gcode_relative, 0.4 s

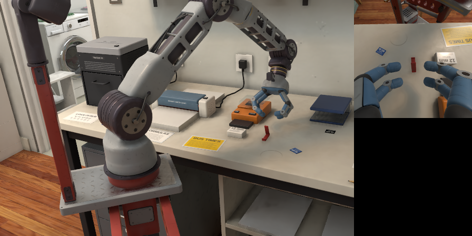R 434 -498 70, -46 42 -79, 68 73 -1, 42, tips 18 -29 131, 18 28 130, -18 29 131, -18 -29 130. Base. Camera -735 26 633, 91 -15 -39, -20 -97 -9

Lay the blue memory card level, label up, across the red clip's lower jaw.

G91 G1 X-72.1 Y-5.3 Z9.7 A-14.8 B-14.9 C-13.7 S42.0
